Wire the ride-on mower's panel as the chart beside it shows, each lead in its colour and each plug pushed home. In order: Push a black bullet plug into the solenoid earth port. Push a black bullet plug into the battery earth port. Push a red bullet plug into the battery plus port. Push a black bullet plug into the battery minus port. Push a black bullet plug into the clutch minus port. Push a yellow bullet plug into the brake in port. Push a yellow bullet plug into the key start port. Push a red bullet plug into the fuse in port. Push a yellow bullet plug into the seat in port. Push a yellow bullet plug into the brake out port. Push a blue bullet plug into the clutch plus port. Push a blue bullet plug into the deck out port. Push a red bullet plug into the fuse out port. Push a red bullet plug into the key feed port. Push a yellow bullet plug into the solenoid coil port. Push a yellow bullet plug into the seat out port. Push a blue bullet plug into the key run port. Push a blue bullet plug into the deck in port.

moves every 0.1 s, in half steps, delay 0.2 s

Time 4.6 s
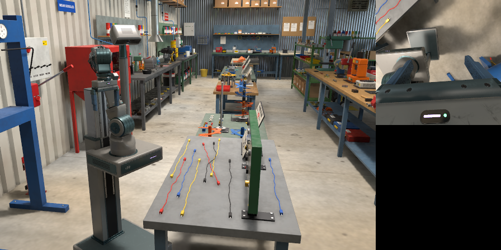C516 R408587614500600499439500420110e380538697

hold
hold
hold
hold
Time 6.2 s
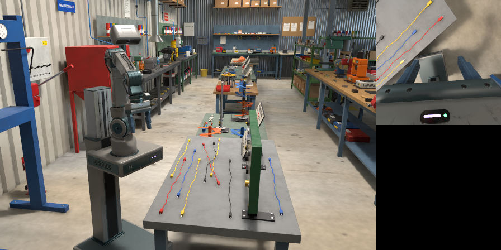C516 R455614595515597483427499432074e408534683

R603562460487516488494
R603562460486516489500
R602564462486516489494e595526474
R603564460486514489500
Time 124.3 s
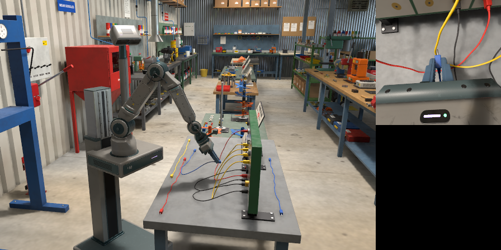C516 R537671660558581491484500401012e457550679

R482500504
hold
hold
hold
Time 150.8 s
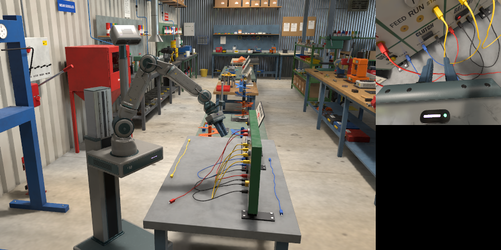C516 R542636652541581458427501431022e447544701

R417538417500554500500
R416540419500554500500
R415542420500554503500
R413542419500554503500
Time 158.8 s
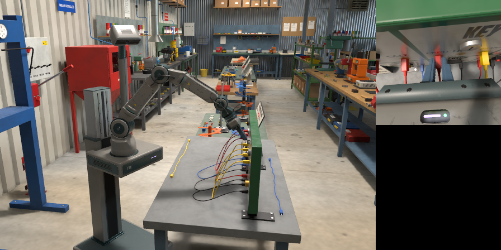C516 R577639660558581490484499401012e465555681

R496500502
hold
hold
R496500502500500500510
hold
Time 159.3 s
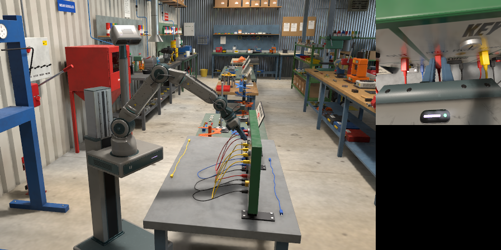C516 R577639660560579490484499401012e464554681

R497500500
hold
R490492500
R471474505
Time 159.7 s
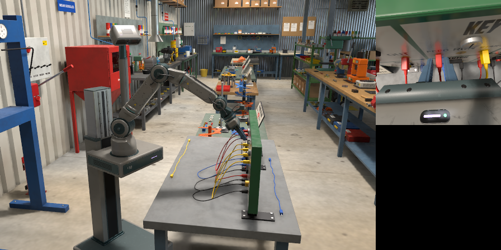C516 R577639661560579490484499401022e464554681

R440460507500508500500
R408462505502522501500
R391478505500538503500
R386500501500548503500e430466565
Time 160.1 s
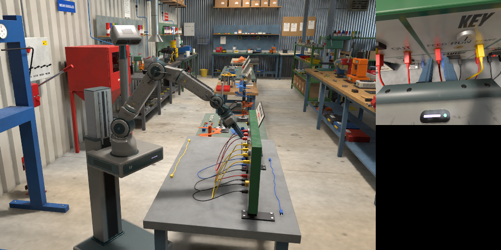C516 R568633661559579487480499402022e453547686

R388520498502552501500e440476555
R389534494502554501500e454484553
R387544497499554502500e465490556
R383552499499554502500
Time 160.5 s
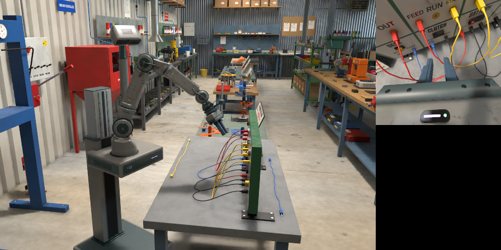C516 R544634662551580470448501414022e440541698

R381558498500556503500
R381562495500556503500
R381566498499554502500
R383568499500554500500
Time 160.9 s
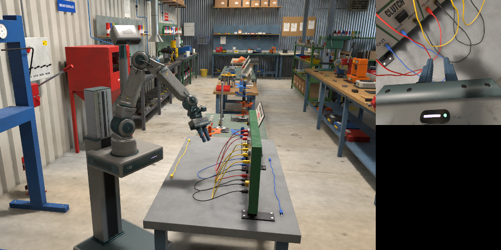C516 R519646661535581454419501441022e435540708

R386570498502556501500
R390572496502556501500
R398576498500554503500
R413582499500548503500
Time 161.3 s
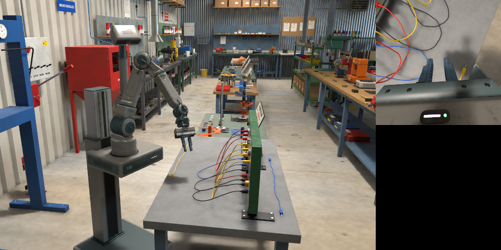C516 R492663661511582444402501482022e439545720

R434582498500538500500
R464570498500522500500
R484550501
R496526499
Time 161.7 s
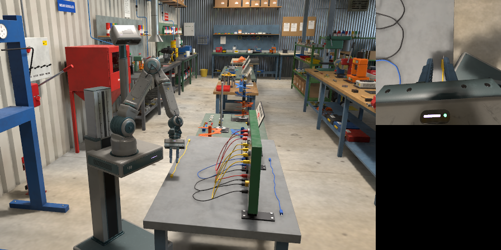C516 R478678661495582442400501509022e453557731

hold
hold
hold
hold
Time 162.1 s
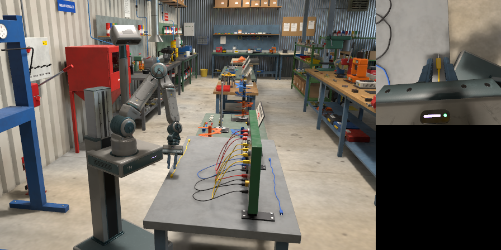C516 R477683661494582443401500510022e456559732

hold
R503498500
hold
hold
hold
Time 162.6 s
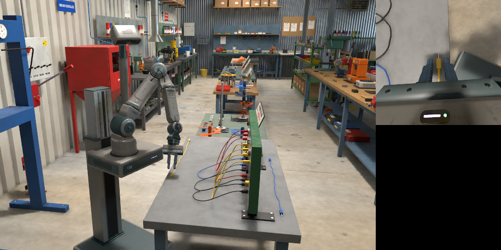C516 R478683661494582443401500510022e456559732

R498516499500506500500
R498534499500512500500
R501544498500510500500
R500544500
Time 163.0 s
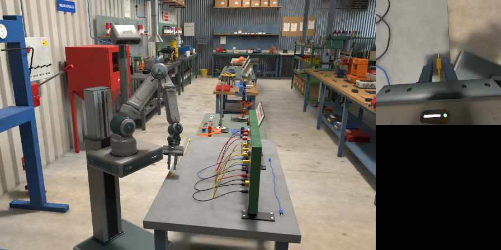C516 R477687660491582443401500516022e460562733

R498534499
R500522500
R500510500
hold
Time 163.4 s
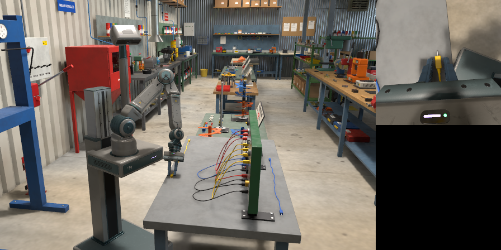C516 R477694660491582443401500516022e466569735

R500500500502502501478
hold
R498500499500500500500
hold
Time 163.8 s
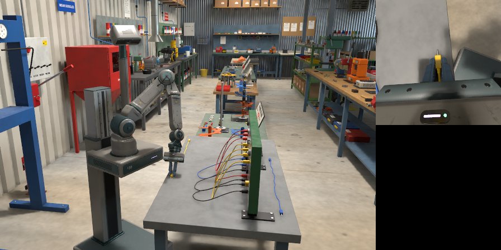C516 R477694660490582444401500517012e467569734

hold
hold
R501474498
R504442495500498500500
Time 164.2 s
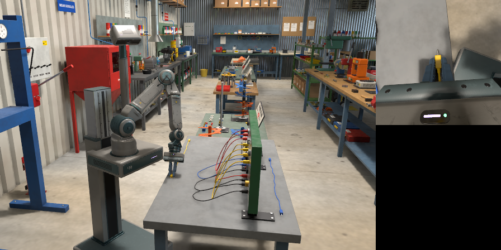C516 R477694660490582444401500517012e467569735

R514414478501492498500
R527402458500484500500e429420441
R538406433499478502500
R543420414497472500500
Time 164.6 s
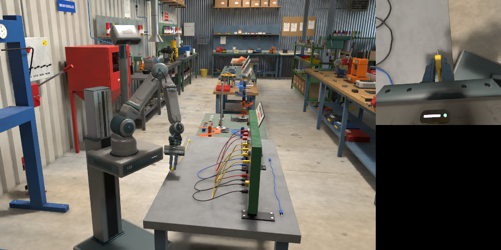C516 R481677656494583444401500511012e454555726

R546436399498468499500
R545448391498464499500
R543458384500462500500
R542468386500462500500
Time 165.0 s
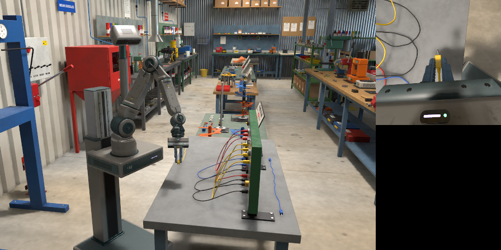C516 R490663636507582443401500488012e449546710

R535478394498466499500
R531486406498468499500
R529492416500470500500e499500416
R526496427500474500500e495502418
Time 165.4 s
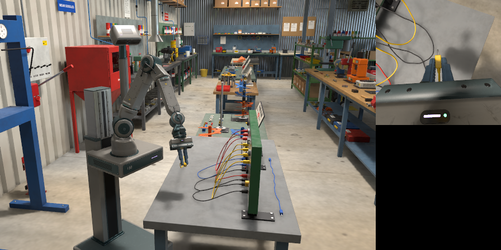C516 R498657611523582447408500460012e449544691

R524498435501476498500e488502420
R520498440501478498500e480504417
R522500439500478500500
R523504440500476500500
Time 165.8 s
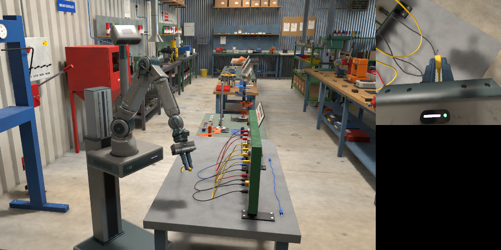C516 R503657598531582451415500447012e447545674

R526508439500474500500
R524508438501474498500
R531512433501470498500e460534394
R541518426501464498500e460552384
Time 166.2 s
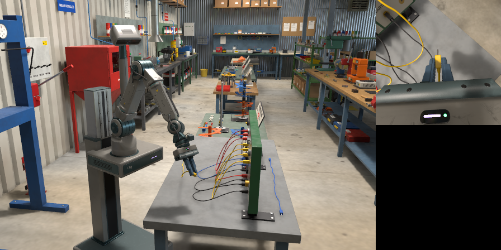C516 R509658583540582458428499431012e440549653

R555526424500458500500
R568534426498452499500
R583540437500450497500
R599548459500452497500
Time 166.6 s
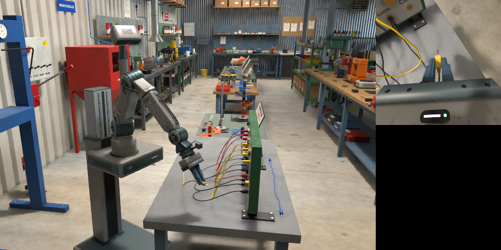C516 R519663569549582470450499414012e432564627

R611550484498456499500
R612546502500466500500
R603536510500476500500
R580520508500486500500
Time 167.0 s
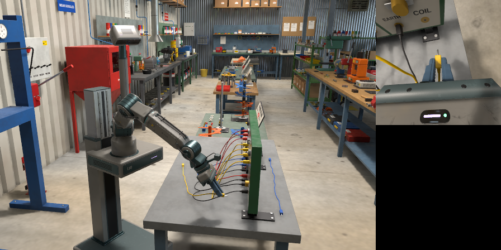C516 R541672563556582487478500402012e438589610

R556508502
R528502499
hold
hold
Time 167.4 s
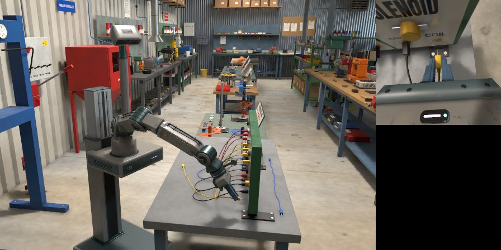C516 R554675564557582491484500401012e448599610

hold
hold
hold
hold
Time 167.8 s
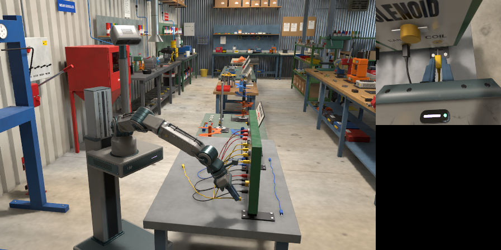C516 R554675564557582491484499401012e448599610

hold
hold
R508500499498500496500
R518498496497500490500
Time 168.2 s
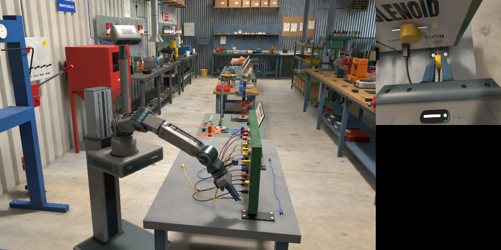C516 R554675564557582491484499401012e448599610

R521498496
R517500498
R518500499
R518500496
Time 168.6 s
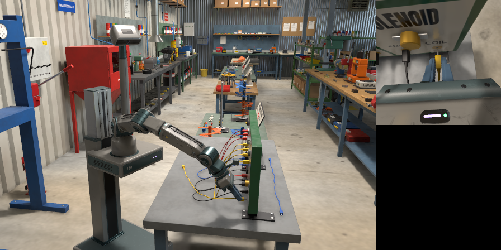C516 R558675563560579490484499401012e449601610

R520500497
R522500497
R521500496
R524500495
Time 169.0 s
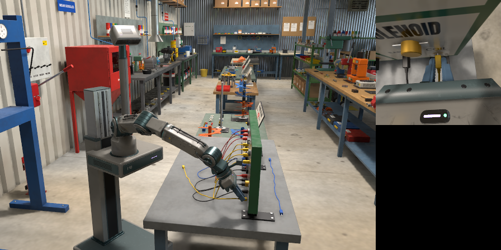C516 R560675563559580490485499401012e453604611

R522500497
R516500499
R507502500
R499502502
